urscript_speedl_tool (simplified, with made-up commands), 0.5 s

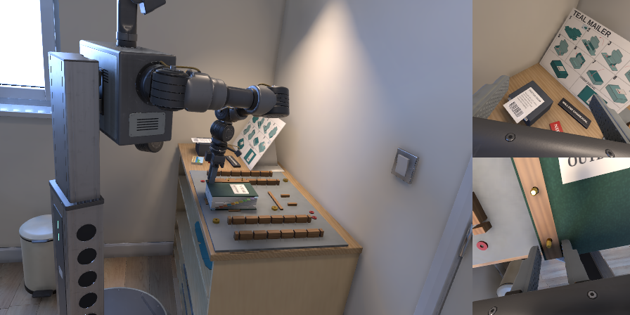R -35 567 1326, -11 99 -1, 25 2 -97, 29. L -142 332 1769, 54 49 69, 79 -2 -61, 110. Base. Camera 652, 4 33 94, 99 -12 0

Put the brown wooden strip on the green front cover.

right: speedl(in_tool([-0.004, 0.000, -0.035, 0.00, 0.00, 0.00]), a=5)
right: rq_move(166)
left: speedl(in_tool([0.000, 0.000, 0.000, 0.00, 0.00, 0.00]), a=5)
left: rq_move(0)
set_base([0.000, 0.000, 0.000])
